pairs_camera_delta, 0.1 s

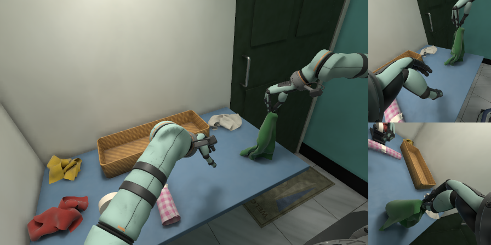R 308 -48 687, -3 79 61, -86 -33 38, 0, tips 13 33 105, 19 41 105, 2 38 104. L 83 100 572, 58 69 44, -3 56 -83, 49, tips 12 -9 105, 18 -70 106, 4 -71 105. Base. Camera 1370, -8 -83 -56

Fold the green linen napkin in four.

R: position x=-14 y=-22 z=-17 rotation rx=+1.2 ry=+1.8 rz=+2.5 thumb thumb_x=+2 thumb_y=+22 thumb_z=-10 index index_x=-3 index_y=-14 index_z=-7 middle middle_x=+1 middle_y=-5 middle_z=-3 | L: position x=+1 y=-2 z=+10 rotation rx=-0.1 ry=-0.2 rz=-5.1 grip=+1 thumb thumb_x=+0 thumb_y=+0 thumb_z=+0 index index_x=+0 index_y=+0 index_z=+0 middle middle_x=+0 middle_y=+0 middle_z=+0 | base forward=+0 left=+0 turn_left=+0.0
